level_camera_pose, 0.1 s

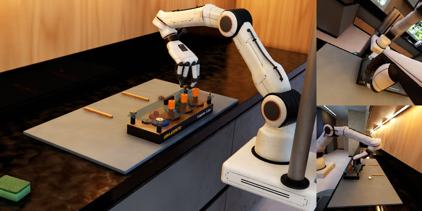R 154 623 1901, 1 100 1, 67 0 -74, 16, tips 21 48 176, 33 86 177, 9 87 177, -15 61 79, -31 60 72. Base. Camera 736, 2 36 93, 100 -5 0
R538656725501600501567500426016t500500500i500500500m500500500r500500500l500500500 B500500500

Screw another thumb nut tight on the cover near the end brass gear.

R539656725500600500535500406002t501506498i500498499m500497499r500501500l501500500
